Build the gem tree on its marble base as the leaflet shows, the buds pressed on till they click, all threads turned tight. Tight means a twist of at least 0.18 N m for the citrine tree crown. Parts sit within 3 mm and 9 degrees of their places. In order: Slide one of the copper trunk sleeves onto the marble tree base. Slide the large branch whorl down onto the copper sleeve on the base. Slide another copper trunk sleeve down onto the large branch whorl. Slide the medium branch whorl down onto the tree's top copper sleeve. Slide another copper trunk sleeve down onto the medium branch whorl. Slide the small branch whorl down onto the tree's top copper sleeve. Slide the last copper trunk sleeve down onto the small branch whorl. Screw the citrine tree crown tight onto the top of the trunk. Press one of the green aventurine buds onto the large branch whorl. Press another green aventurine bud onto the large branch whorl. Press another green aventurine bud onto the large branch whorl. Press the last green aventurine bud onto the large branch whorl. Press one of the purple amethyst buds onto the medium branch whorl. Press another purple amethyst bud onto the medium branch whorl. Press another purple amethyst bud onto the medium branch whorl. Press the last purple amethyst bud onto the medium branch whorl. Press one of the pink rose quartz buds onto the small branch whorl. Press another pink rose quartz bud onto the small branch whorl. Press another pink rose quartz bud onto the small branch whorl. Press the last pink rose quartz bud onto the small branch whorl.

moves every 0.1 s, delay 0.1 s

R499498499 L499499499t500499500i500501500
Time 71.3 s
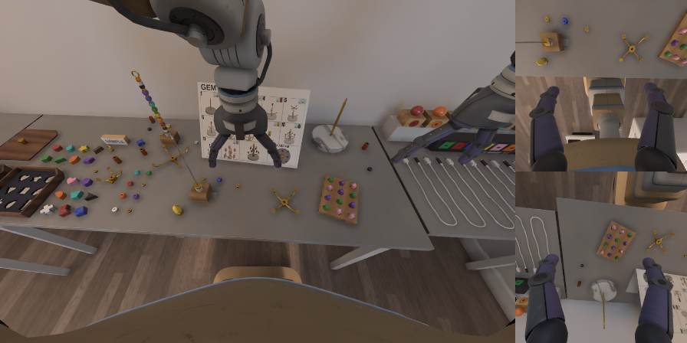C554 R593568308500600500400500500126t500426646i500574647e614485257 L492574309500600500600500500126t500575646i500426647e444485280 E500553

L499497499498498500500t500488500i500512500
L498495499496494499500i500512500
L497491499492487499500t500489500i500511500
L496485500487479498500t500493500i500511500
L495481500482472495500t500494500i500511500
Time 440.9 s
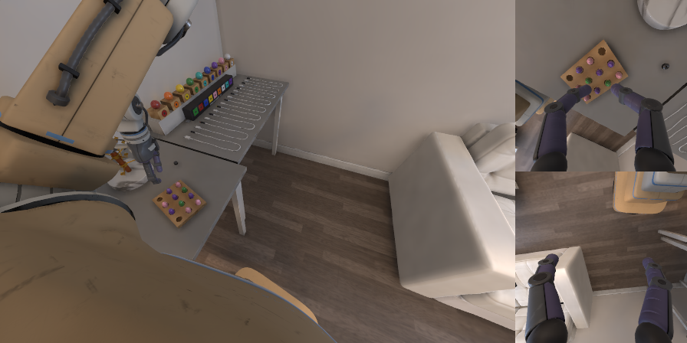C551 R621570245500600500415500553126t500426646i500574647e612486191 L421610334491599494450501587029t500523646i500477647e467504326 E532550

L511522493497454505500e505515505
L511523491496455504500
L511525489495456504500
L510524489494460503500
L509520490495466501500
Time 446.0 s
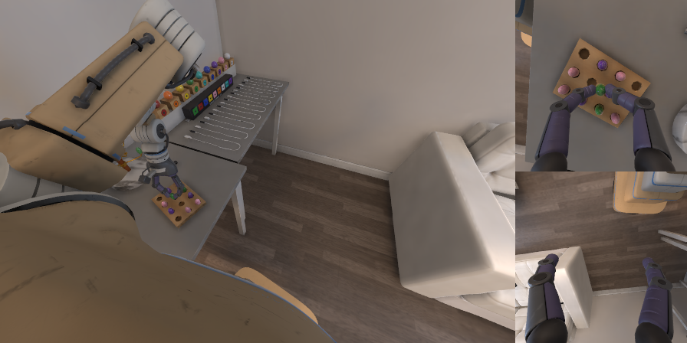C551 R621569245500600500415500553126t500426646i500574647e612486191 L418623330495597475402500521010t500513645i500486645e461518333 E532550

L452478517500529500500
L449481519500534500500
L448483519500537500500
L449484519500537500500
L449484520501536501500
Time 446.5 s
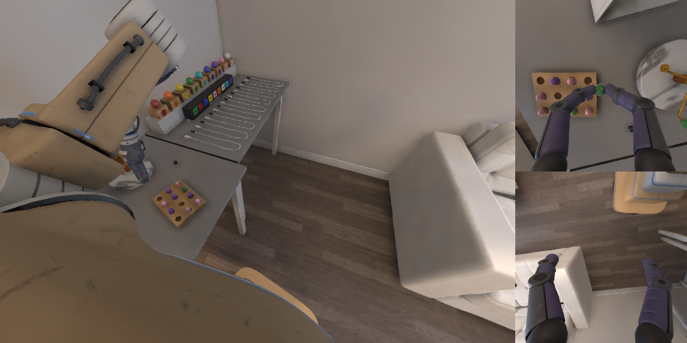C551 R621569245500600500415500553126t500426646i500574647e612486191 L393614340483597481430501571010t500513645i500486645e450519336 E532550

L454486518501531501500
L461488515500523501500
L472491510500514501500
L482494506501507500500
L493496502
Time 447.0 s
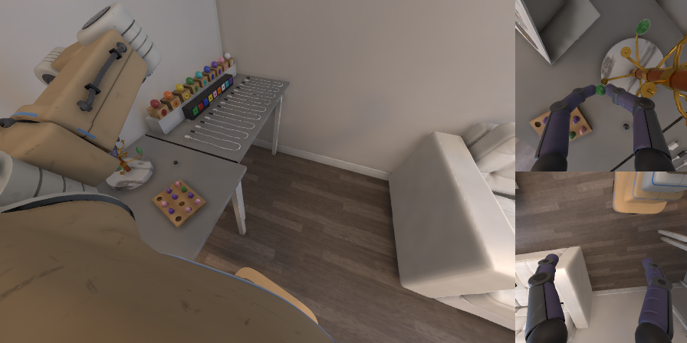C551 R621569245500600500415500553126t500426646i500574647e612486191 L375609348477597489461501592010t500513645i500486645e439521337 E532550

hold
L500498499
hold
L500499499
L500503499
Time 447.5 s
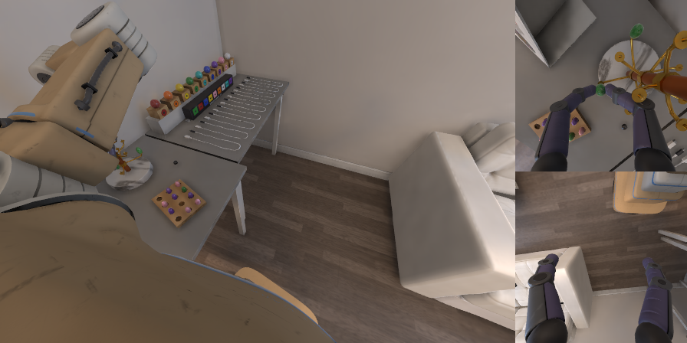C551 R621569245500600500415500553126t500426646i500574647e612486191 L374609348477597490461500592010t500513645i500486645e438521337 E532550

L499506498
L499507498
L499507499
L500506499
L500506499
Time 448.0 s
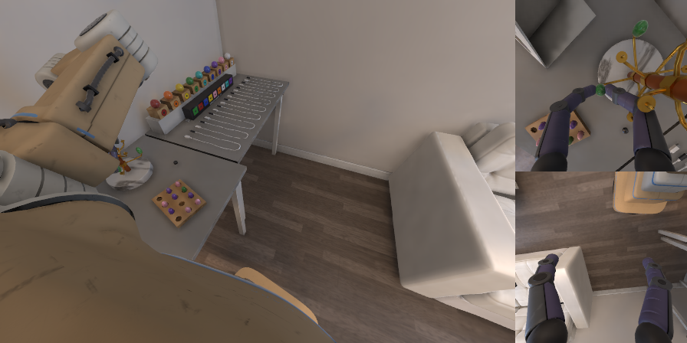C551 R621569245500600500415500553126t500426646i500574647e612486191 L374614348477597490461500592010t500513645i500486645e437524338 E532550

L500506499
L500504499
L500501499
hold
hold
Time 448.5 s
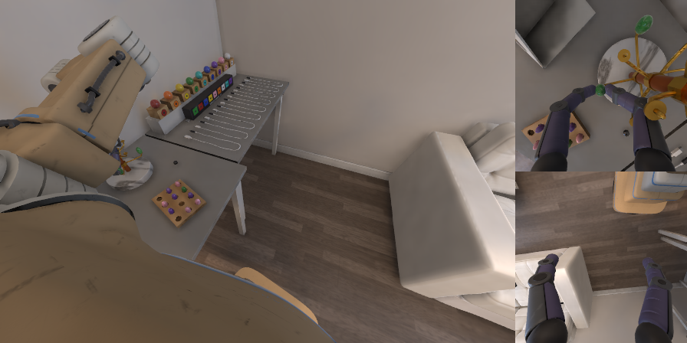C551 R621569245500600500415500553126t500426646i500574647e612486191 L373615348476597490461500592010t500513645i500486645e437525338 E532550

L500505499t500476487i500535479
L500509499t500472484i500540474
hold
Lt500472484
L500501499i500540474
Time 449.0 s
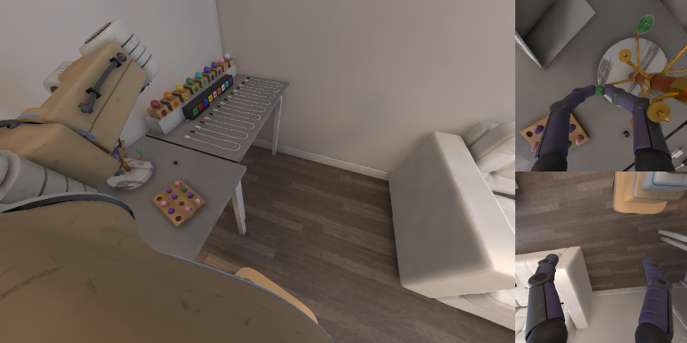C551 R621569245500600500415500553126t500426646i500574647e611486191 L373616349476597490461500592009t500512645i500486645e436526338 E532550

L500496499
L500496499
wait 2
Lt500479489i500532482
Lt500492497i500512496
Lt500501500i500499500
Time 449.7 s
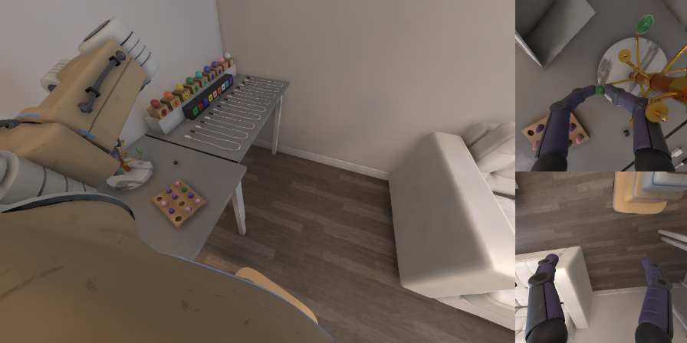C551 R621569245500600500415500553126t500426646i500574647e612486191 L374616348477597490461500592011t500513645i500485646e437525338 E532550

Lt500503500i500497500
Lt500505499i500496499
Lt500509500i500493500
hold
Lt500505501i500496501
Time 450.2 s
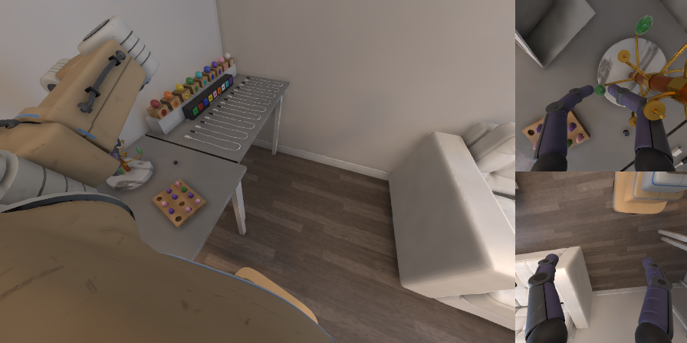C551 R621569245500600500415500553126t500426646i500574647e612486191 L374615348477597490461500592028t500523645i500478646e437525338 E532550

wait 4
L501498499
hold
hold
hold
L501495498
L502491497500501500500
L508486496501502499500
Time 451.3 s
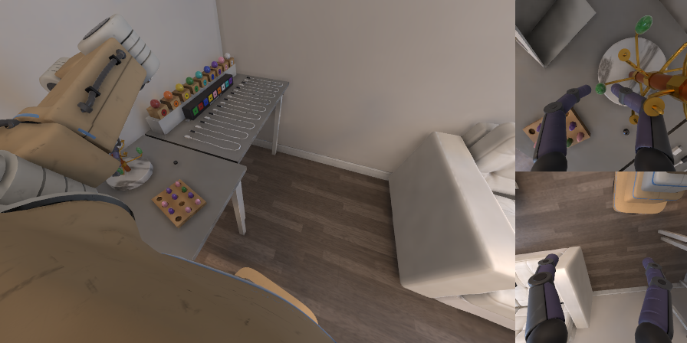C551 R621569245500600500415500553126t500426646i500574647e612486191 L374614348477597490462500592030t500523646i500477646e438524338 E532550

L516483493501503498500
L527485490501506497500e524485497
L536490488501509495500
L544498489502512494500
L546507491501514493500
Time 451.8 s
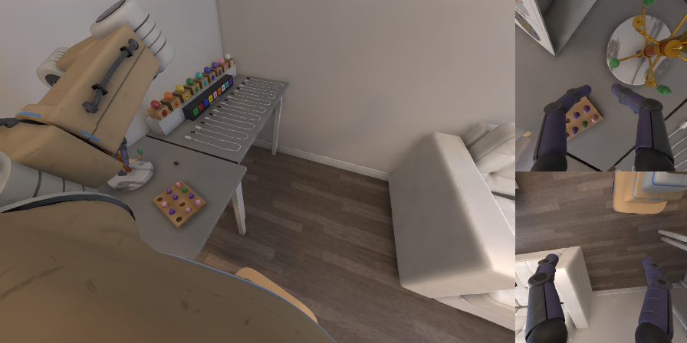C551 R621570245500600500415500553126t500426646i500574647e612486191 L393610343483598497477499597030t500523646i500477646e451519336 E532550

L547514494501516492500
L547519496501516492500
L545522497500514493500
L544523497500511493500
L540521497500507494500
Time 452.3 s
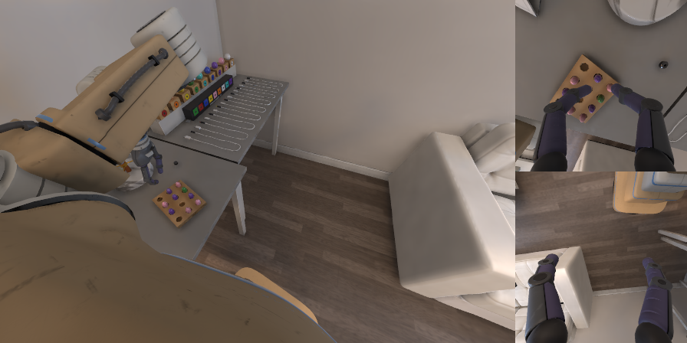C551 R621570245500600500415500553126t500426646i500574647e612486191 L416620342495600500501500600030t500523646i500477646e464523333 E532550

L534518497500504495500
L523512497500502497500
L514508498500501498500
L507503498
hold
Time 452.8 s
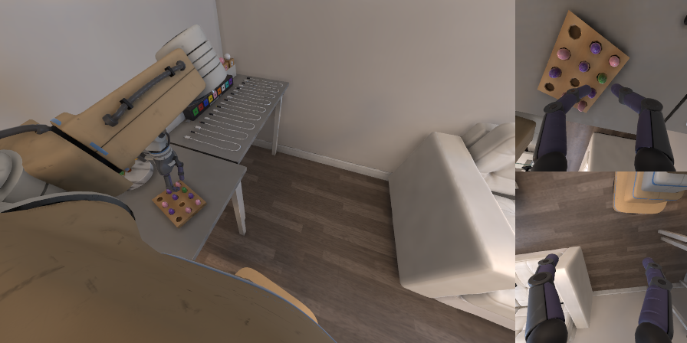C551 R621570245500600500415500553126t500426646i500574647e612486191 L427627341500600500506500600030t500523646i500477646e471527332 E532550

hold
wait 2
L499499500
L498499500
hold
hold
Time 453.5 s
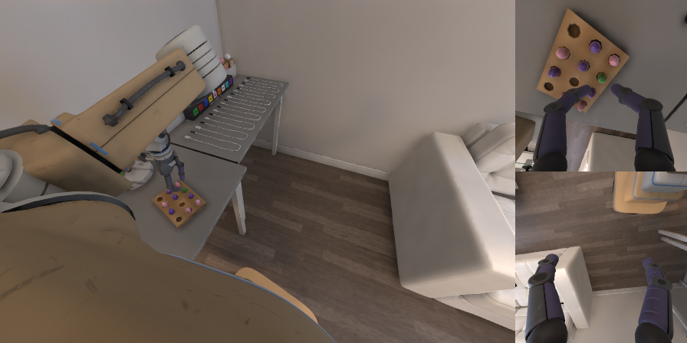C551 R621570245500600500415500553126t500426646i500574647e612486191 L427627341500600500506500600030t500523646i500477646e470527332 E532550

hold
L500502500
L500507500e499504501
L499512499e498508502
L499516500e498511503
L499516500e497512502
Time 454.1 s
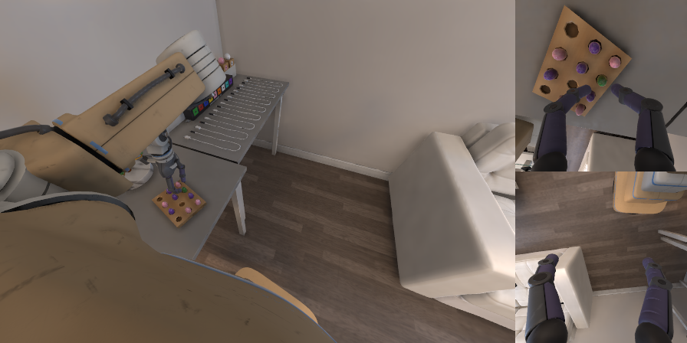C551 R621570245500600500415500553126t500426646i500574647e612487191 L427634342500600500506500600030t500523646i500477646e469531333 E532550

L500514499e499512501
L500510499e499510501
L499505499e501507500
L499502499e500503500
L500500499e500501500
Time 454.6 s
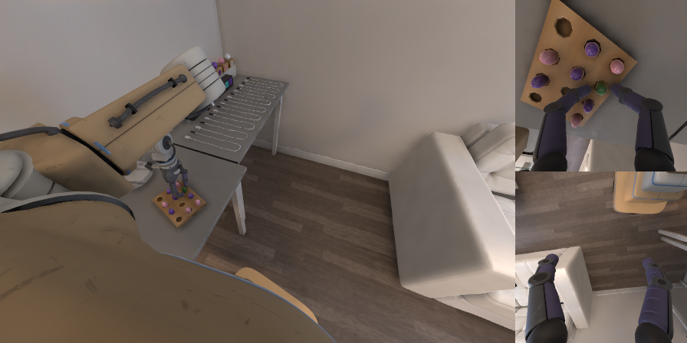C551 R621570245500600500415500553126t500426646i500574647e612486191 L427637341500600500506500600029t500523646i500477646e468534333 E532550

Le500501500
hold
Lt500496500i500504500
hold
Lt500495500i500504500
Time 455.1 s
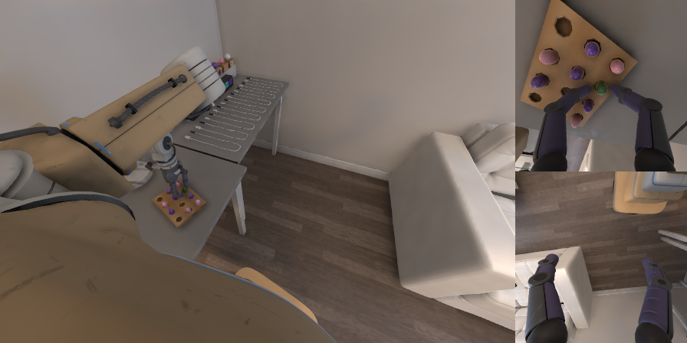C551 R621570245500600500415500553126t500426646i500574647e612486191 L427638341500600500506500600025t500521646i500479646e468534333 E532550

Lt500496500i500504500
Lt500496500i500504500
Lt500495500i500504500
Lt500495500i500504500
Lt500495500i500504500
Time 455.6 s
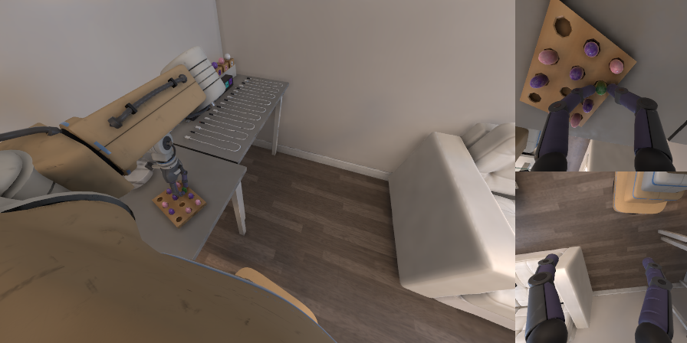C551 R621570245500600500415500553126t500426646i500574647e612486191 L427637342500600500506500600015t500516646i500484647e468534333 E532550

Lt500494500i500499500
Lt500495498i500506498
Lt500489495i500516493
Lt500484491i500527487
Lt500483491i500527486
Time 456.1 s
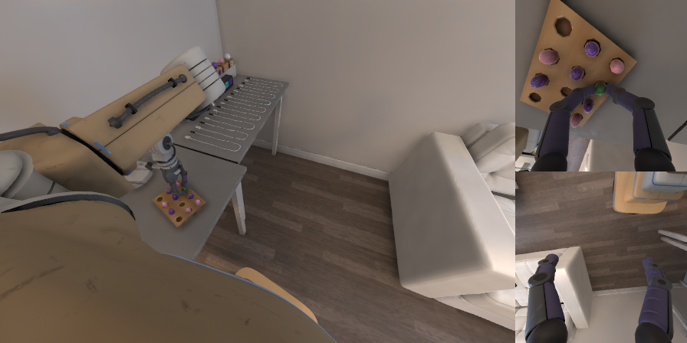C551 R621570245500600500415500553126t500426646i500574647e612486191 L427638341500600500506500600011t500513645i500486646e468534333 E532550

Lt500485493i500523489
Lt500491497i500515494
Lt500493498i500512496
hold
Lt500490496i500516493
L499497499t500488495i500519492
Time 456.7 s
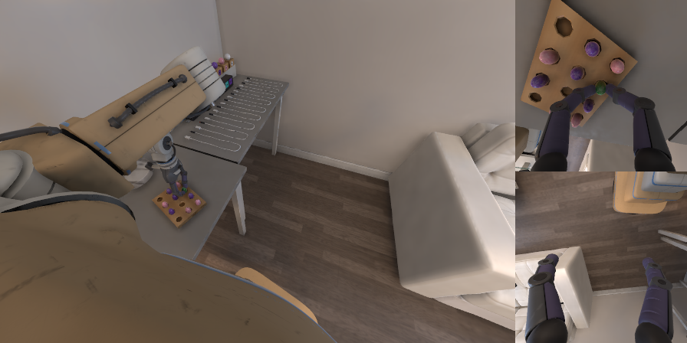C551 R621570245500600500415500553126t500426646i500574647e612486191 L427638341500600500506500600011t500514646i500486646e468534333 E532550

L499493499t500486494i500522490
L499486500t500491496i500514494
L497481501t500492497i500512496
L491477502
L485475503
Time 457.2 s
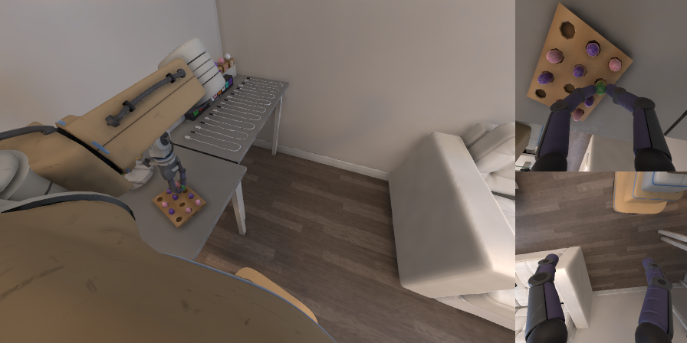C551 R621570245500600500415500553126t500426646i500574647e612486191 L426631342500600500506500600011t500514646i500486646e468529333 E532550

L480477505t500492497i500513495
L479481506
L482486505
L488491503
L494495501
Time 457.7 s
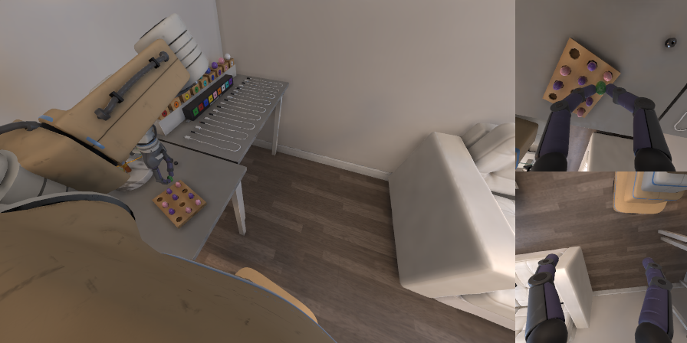C551 R621570245500600500415500553126t500426646i500574647e612486191 L417622345500600500506500600011t500514646i500486647e461523335 E532550

hold
hold
hold
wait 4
B502504500
B507515500
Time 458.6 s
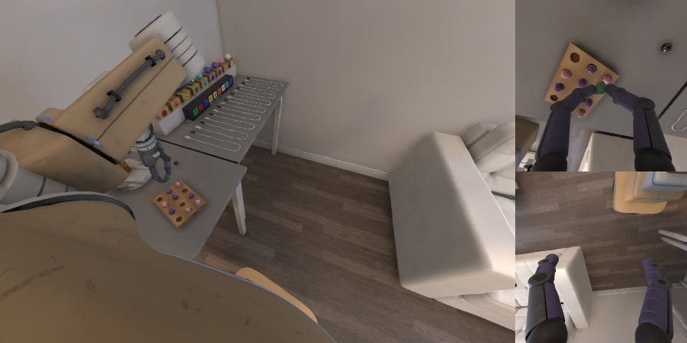C551 R621570245500600500415500553126t500426646i500574647e612486191 L416621345500600500506500600011t500514646i500486647e460523335 E532550

L499500500 B514527501
B517533501
B515530501
B509518501
hold
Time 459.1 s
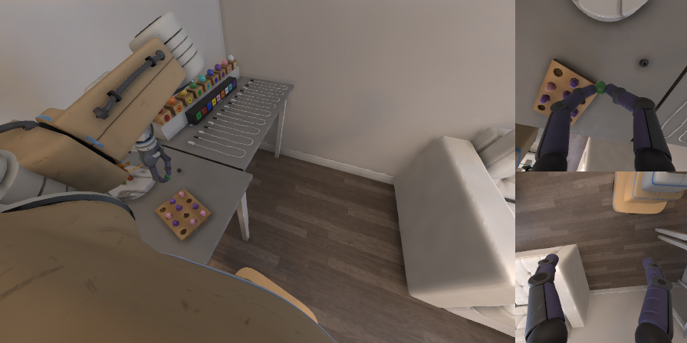C551 R621569244500600499415501553126t500426646i500574647e613486188 L417622344500600499506501600011t500514646i500486647e462523333 E532550

hold
hold
hold
hold
hold
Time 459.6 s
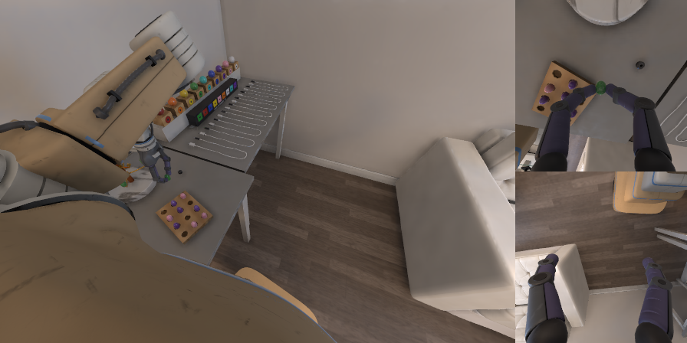C551 R621570245500600500415500553126t500426646i500574647e612486191 L416621345500600500506500600011t500514646i500486647e460523335 E532550

hold
hold
hold
L499498500
L497495503500502500500
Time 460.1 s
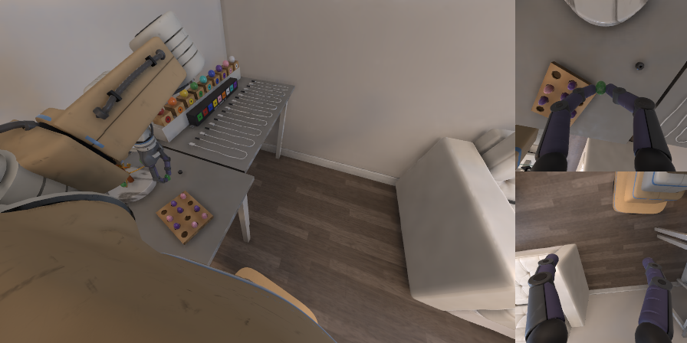C551 R621570245500600500415500553126t500426646i500574647e612486191 L416621345500600500506500600011t500514646i500486647e460523335 E532550

L494491508500505500500
L489484516500510500500
L484477525501515500500
L480472532501518500500
L476471534500520500500
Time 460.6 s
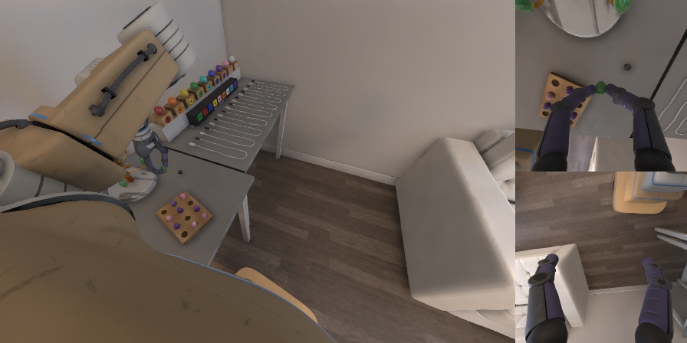C551 R621570245500600500415500553126t500426646i500574647e612486191 L409612356500600500527500596011t500514646i500486647e453519335 E532550

L471471536500521500500
L468474534500521500500i500514494e453489499
L464479531501521500500t500490496i500517492e445492496
L461486527501522499500t500488495i500520491
L458496519501524500500t500486494i500522490
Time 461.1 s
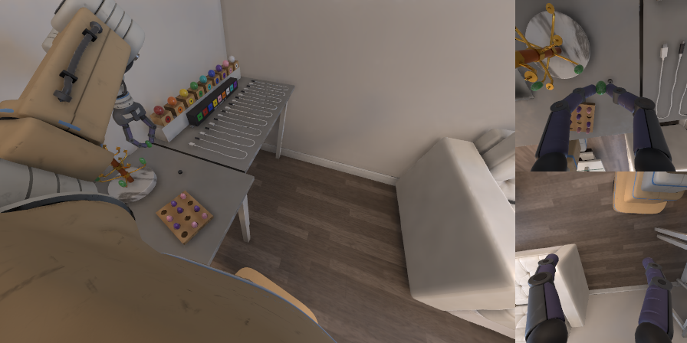C551 R621570245500600500415500553126t500426646i500574647e612486191 L391600374500600499563501578011t500514646i500486646e425516334 E532550

L455504511501525500500t500484493i500524488
L455509500502523500500t500482492i500526487e445526482
L455512489502521500500e458523482
L462514482501517500500
L470513480501512501500t500483492
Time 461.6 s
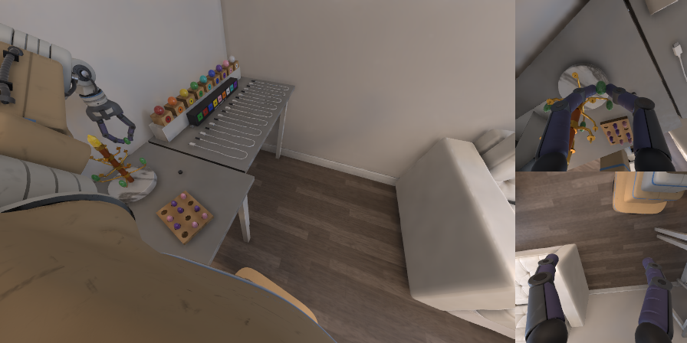C551 R621570245500600500415500553126t500426646i500574647e613487191 L370606373501600499587500549010t500514646i500487646e399528325 E532550

L479509483501509501500t500488495i500519491
L488505489501505500500t500493497i500512495
L494501494500502500500
hold
L501498498
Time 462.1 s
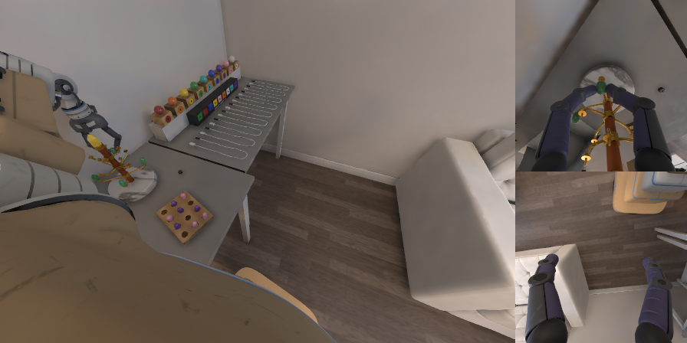C551 R621570245500600500415500553126t500426646i500574647e613486191 L361610368500600500592500538011t500515646i500487646e394531322 E532550

hold
hold
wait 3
L501497498
hold
hold
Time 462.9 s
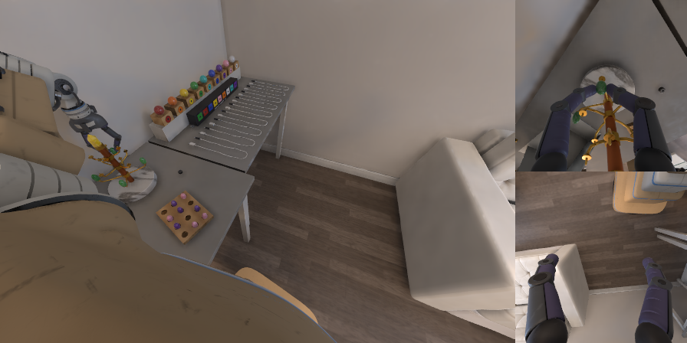C551 R621569245500600500415500553126t500426646i500574647e613486191 L361610368500600500592500539011t500515646i500487646e394531322 E532550

L501498498
hold
L502501498
L502505497
L502507497
L501507498
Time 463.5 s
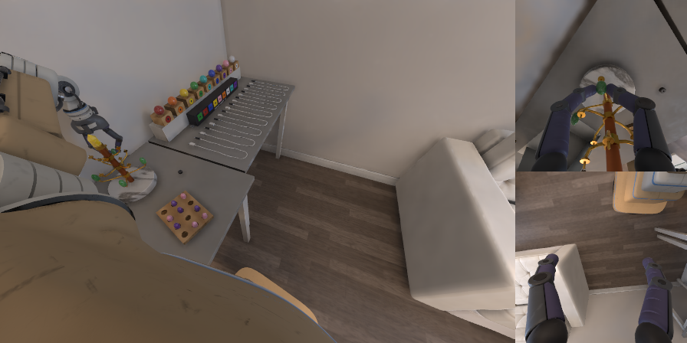C551 R621570245500600500415500553126t500426646i500574647e613486191 L362612367500600500592500539011t500515646i500487646e395532323 E532550

L501506498
L500506498
L501505498
L501504498
L500503498
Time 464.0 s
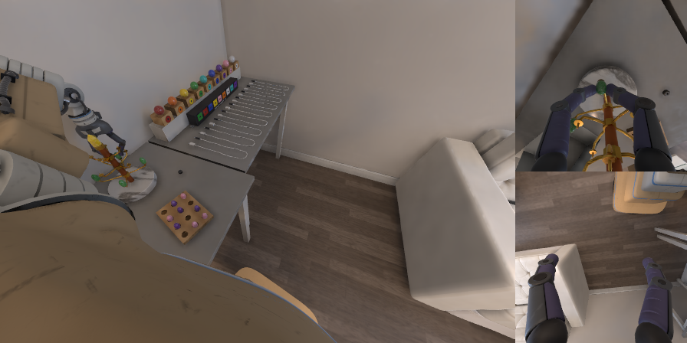C551 R621569245500600500415500553126t500426646i500574647e613486191 L362616367500600500592500539011t500515646i500487646e396534323 E532550

hold
Lt500490496i500514494
Lt500488495i500517493
Lt500486494i500519491
L501502499t500479490i500530484
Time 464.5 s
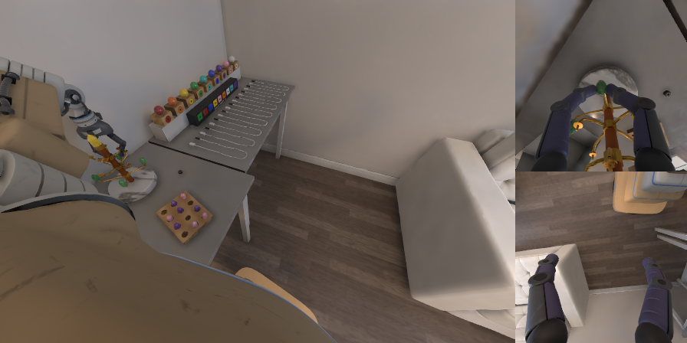C551 R621570245500600500415500553126t500426646i500574647e613486191 L362616367500600500592500539011t500514646i500487646e395534323 E532550

L501506498t500471483i500540473
L500507498t500471483i500541472
L500506498
L500502498t500471483i500540473
L500497498
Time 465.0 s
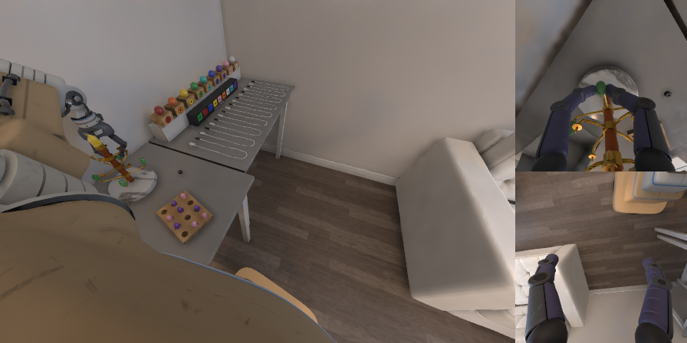C551 R621570245500600500415500553126t500426646i500574647e612486191 L362617368500600500592500538009t500513645i500487645e395535324 E532550

L500495498
L500495498
hold
hold
Lt500484493i500522489
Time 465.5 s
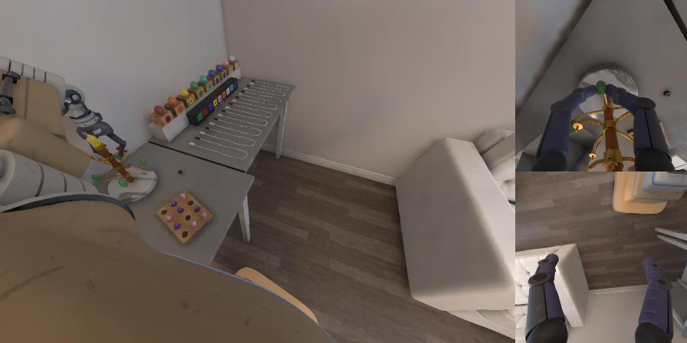C551 R621569245500600500415500553126t500426646i500574647e613486191 L362617367500600500592500539010t500513645i500487645e396534323 E532550

Lt500500499i500501500
Lt500502500i500498500
Lt500503500i500496500
Lt500506500i500493500
Lt500508500i500492500
Lt500506500
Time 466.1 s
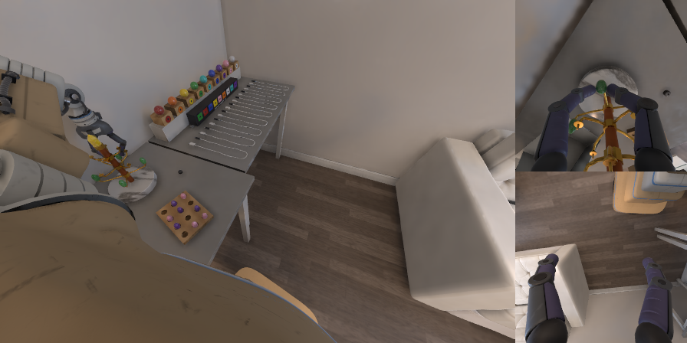C551 R621570245500600500415500553126t500426646i500574647e613486191 L362616367500600500592500539021t500519646i500482646e396534323 E532550

Li500497501
hold
hold
L501494499
L503488499
L507478501500501500500e507485503
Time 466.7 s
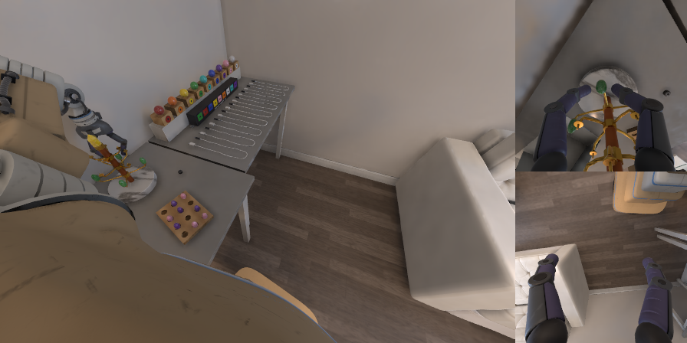C551 R621569245500600500415500553126t500426646i500574647e613486191 L362614367500600500592500539030t500524646i500477647e396533323 E532550

L513469503499502500500e511478506
L521461505498502499500e515470506
L529456506497503499500e518468505
L536459503495504499500e522468505
L540467499494503498500e525472506
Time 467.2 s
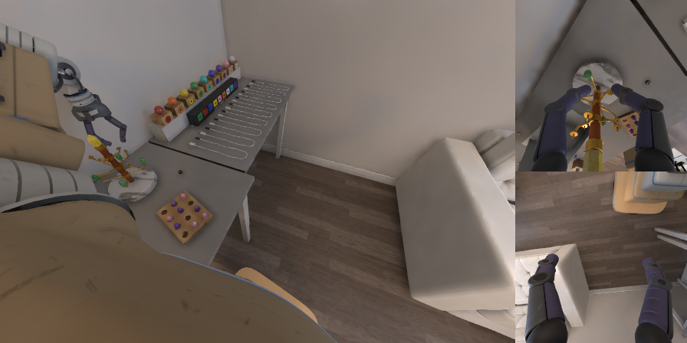C551 R621570245500600500415500553126t500426646i500574647e613486191 L374595371502600496594500534030t500524646i500477647e405517327 E532550

L547475494492503497500e531473506
L551484488491503497500
L551494481491504497500
L549501475492505497500e547485507
L544510469493507498500e551491507
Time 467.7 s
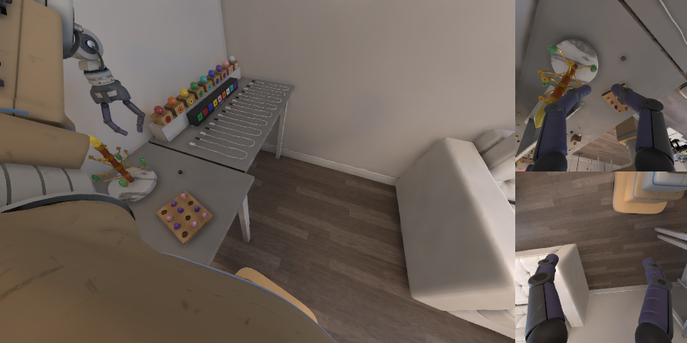C551 R621570245500600500415500553126t500426646i500574647e612486191 L400588363505598481596500527030t500524646i500477647e427505330 E532550

L537518464494508498500e552498505
L532524460495508499500e550504503
L528527457496509499500
L528529456496509499500
L527529456496508499500
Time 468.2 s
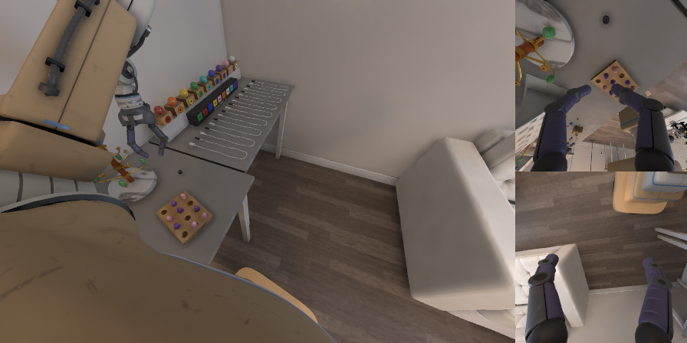C551 R621570245500600500415500553126t500426646i500574647e612486191 L416600345503596473599500513030t500524646i500477647e455509332 E532550

L525529455496506499500
L521529455496503499500
L517531453496498500500
L512530454496494500500
L508527458497492499500
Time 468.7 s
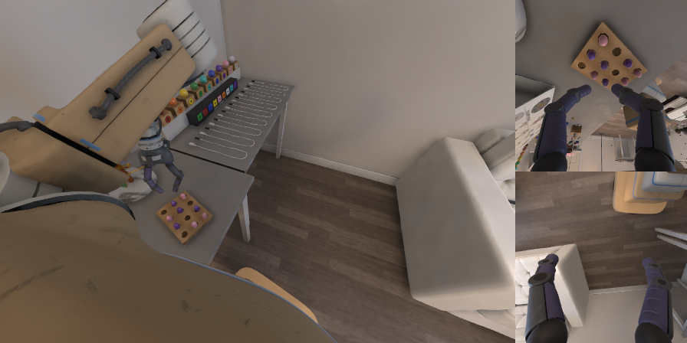C551 R621570245500600500415500553126t500426646i500574647e612486191 L428619318503594466600501510030t500524646i500477647e470523331 E532550

L505522465498491499500
L503516474498493500500
L502509484499496500500
L501504492
hold
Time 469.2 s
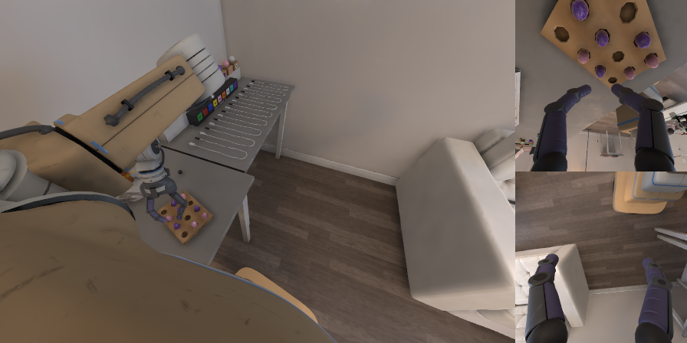C551 R621570245500600500415500553126t500426646i500574647e612486191 L431627306507593464598500520030t500524646i500477647e469531333 E532550

hold
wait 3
L499499500
L498500500
hold
L499499500
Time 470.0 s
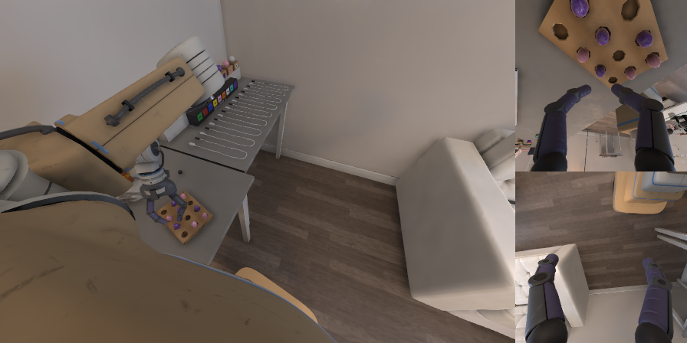C551 R621570245500600500415500553126t500426646i500574647e612486191 L430627306507593464598500520030t500524646i500477647e468531333 E532550

hold
L500500499
L500504499
L500510499
L500517499
L499521499500500499500
